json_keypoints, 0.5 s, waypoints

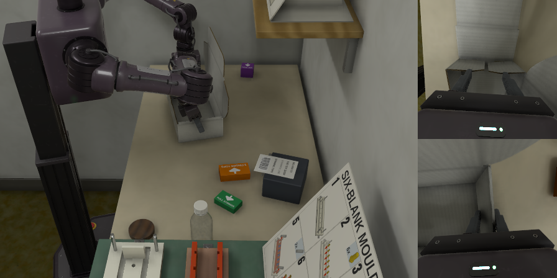R 423 -12 56, 30 -7 -95, -4 -100 7, 28. L 434 262 94, 2 0 -100, 100 -6 2, 68. Base. Camera 132 -1415 1174, 17 75 -64, 97 -24 -2
{"right": {"points": [386.9, -3.0, 169.8, 423.6, 12.4, 54.0, 421.9, -35.9, 57.2]}, "left": {"points": [431.9, 262.2, 213.5, 477.7, 259.5, 94.3, 390.4, 265.1, 92.7]}, "base": [0.0, 0.0, 0.000]}

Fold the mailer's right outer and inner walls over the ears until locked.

{"right": {"points": [389.4, -12.0, 138.1, 424.7, -9.0, 23.0, 423.9, -29.4, 24.0]}, "left": {"points": [430.9, 265.4, 199.3, 475.7, 262.1, 79.4, 386.4, 267.8, 79.3]}, "base": [0.0, 0.4, 0.000]}
